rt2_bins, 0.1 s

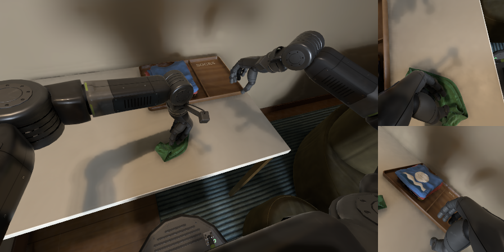R 503 -318 953, 8 9 -99, 97 21 10, 43, tips 15 18 124, 21 76 125, 4 76 125, -13 76 122, -28 79 109. L 408 -54 826, -27 50 -82, -39 72 57, 17, tips 15 -31 125, 21 -63 125, 4 -63 125, -12 -64 122, -28 -66 109. Base. Head -17 49. Camera 109 14 1325, 56 -22 -80, -30 -95 5

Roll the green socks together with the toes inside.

0 128 128 128 128 128 128 141 128 128 128 128 128 128 128 128 128 128 128 128 128 128 128 127 130 128 124 126 126 192 128 132 128 128 124 128 128 124 128 128 124 128 128 124 128 128 128 128 128 128
